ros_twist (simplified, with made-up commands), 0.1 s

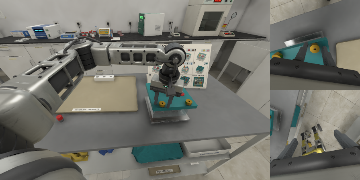R 330 -249 360, 0 0 -100, -29 -96 0, 110. L 441 97 133, 1 0 -100, -12 99 0, 42. Base. Camera 114 43 451, 68 39 -62, 50 -86 0

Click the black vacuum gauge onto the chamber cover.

right_twist: {linear: {x: 0.000, y: 0.000, z: 0.000}, angular: {x: 0.00, y: 0.00, z: 0.00}}
right_gripper: {position: 0.110}
left_twist: {linear: {x: -0.001, y: 0.000, z: 0.109}, angular: {x: 0.00, y: 0.00, z: 0.00}}
left_gripper: {position: 0.058}
cmd_vel: {linear: {x: 0.000, y: 0.000}, angular: {z: 0.00}}
